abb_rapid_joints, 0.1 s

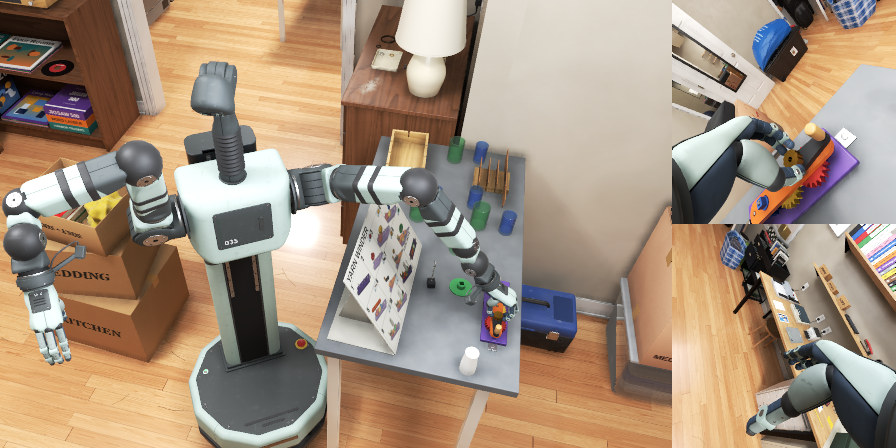R joints 157 -9 -81 108 -76 -27 -11, 382 -410 406, 0 0 -100, 100 0 0, 81, tips 13 -10 103, 18 89 104, 3 90 105, -11 90 102. L joints 125 33 -37 92 -4 8 17, 420 618 68, 0 1 -100, -54 -84 0, 23, tips 14 -21 104, 20 -56 104, 5 -58 104, -8 -36 46. Torso joints 755. Base. Camera 1174 -142 1382, -66 25 -71, 33 94 1
T_ROB_R: MoveAbsJ [157.0,-8.5,-80.9,108.4,-76.0,-26.6,-10.7], vmax, fine, tool0;
T_ROB_R: g_MoveTo 80.6;
T_ROB_R: Set_thumb [12.5,-10.4,103.3];
T_ROB_R: Set_index [17.7,89.0,104.3];
T_ROB_R: Set_middle [3.3,89.6,105.3];
T_ROB_R: Set_ring [-10.5,89.9,102.2];
T_ROB_L: MoveAbsJ [124.9,32.5,-36.6,91.8,-4.3,8.5,16.9], vmax, fine, tool0;
T_ROB_L: g_MoveTo 23.2;
T_ROB_L: Set_thumb [13.6,-21.0,103.8];
T_ROB_L: Set_index [20.1,-55.8,104.5];
T_ROB_L: Set_middle [5.0,-57.7,104.4];
T_ROB_L: Set_ring [-8.2,-36.0,46.3];
Set_torso [754.7];
Set_base [0.0,0.0,0.0];

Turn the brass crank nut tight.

T_ROB_L: MoveAbsJ [120.9,28.5,-27.7,87.4,16.8,-3.4,42.9], vmax, fine, tool0;
T_ROB_L: Set_thumb [13.6,-20.0,103.8];
T_ROB_L: Set_index [20.1,-56.7,104.4];
T_ROB_L: Set_middle [5.0,-57.5,104.4];
T_ROB_L: Set_ring [-8.2,-35.0,47.4];
